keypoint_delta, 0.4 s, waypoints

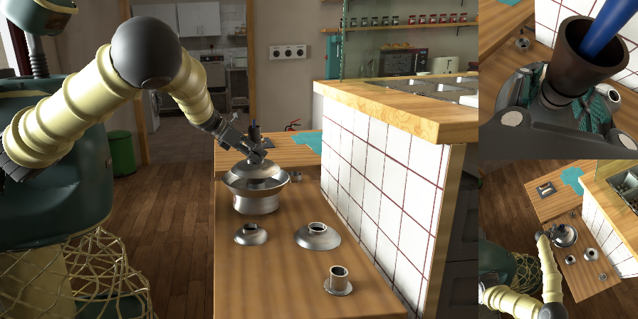R 43 342 1076, 73 65 22, 29 0 -96, 59. Camera 541, -1 32 95, 100 4 0

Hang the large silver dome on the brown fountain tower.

R500500500494500520506500479
